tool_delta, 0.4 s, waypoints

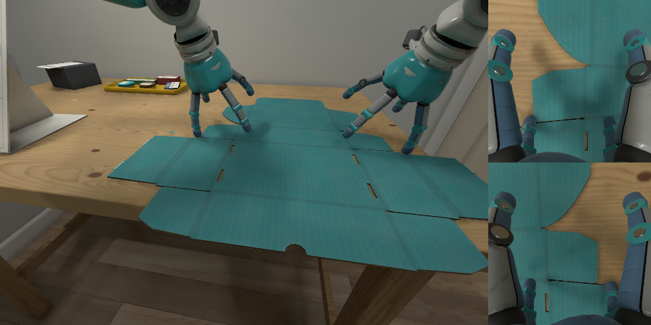R 248 150 380, -11 89 45, 51 44 -74, 126, tips 0 -73 123, 72 0 123, 0 76 121, -72 0 123. L -41 151 428, 24 90 37, 74 -42 53, 126, tips 0 73 123, 73 0 123, 0 -73 123, -73 0 123. Base. Head 9 33. Camera 193, 0 55 84, 100 0 0

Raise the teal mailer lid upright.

R524499474501500500500t500500500i500500500m500497501r500500500 L501521480497500499500t500500500m500503501 B500500500
